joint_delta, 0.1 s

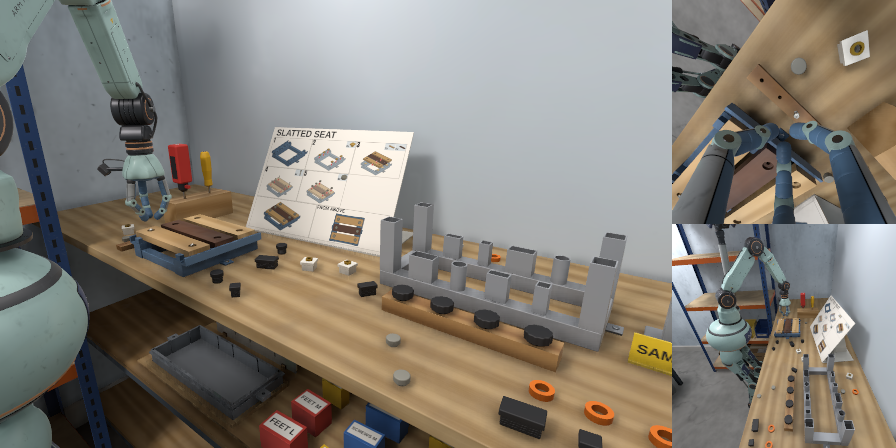R joints -34 32 115 -7 30 26, 359 247 76, -1 -2 -100, 97 24 -1, 16, tips 0 -16 146, 14 8 146, -14 8 147. Torso joints 307. Base. Camera -114 -726 354, 74 60 -30, 62 -78 -2

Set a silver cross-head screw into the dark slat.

R493530474505489500501t500500500i500500500m500500500 B500500500
